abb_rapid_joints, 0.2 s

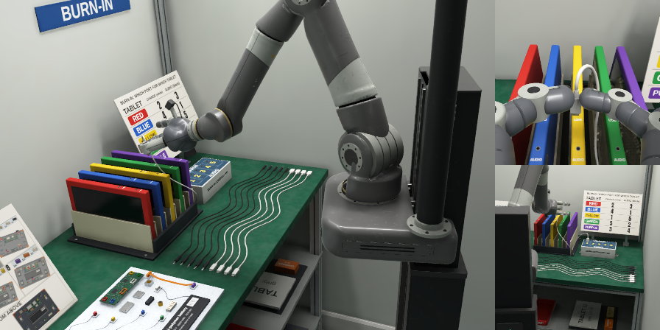R joints 44 23 29 131 15 -49 91, 690 -182 301, 92 -23 -33, -25 -97 -2, 4, tips 0 -15 159, 30 95 176, 0 12 161, -30 99 175. Torso joints 784. Base. Camera 108 1139 854, 19 -89 -41, -98 -19 -6
MoveAbsJ [43.6,23.1,29.0,131.1,15.0,-49.3,91.4], vmax, fine, tool0;
g_MoveTo 3.9;
Set_thumb [0.0,-15.3,158.8];
Set_index [30.3,95.0,176.3];
Set_middle [0.0,11.9,160.6];
Set_ring [-30.3,99.1,174.9];
Set_torso [784.3];
Set_base [0.0,0.0,0.0];

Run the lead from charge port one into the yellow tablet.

MoveAbsJ [40.5,33.0,25.8,127.3,15.4,-62.5,90.8], vmax, fine, tool0;
g_MoveTo 0.5;
Set_thumb [0.0,-1.4,149.8];
Set_index [30.3,95.2,175.7];
Set_middle [0.0,-7.1,148.1];
Set_ring [-30.3,98.8,175.0];
Set_base [0.1,0.0,0.0];
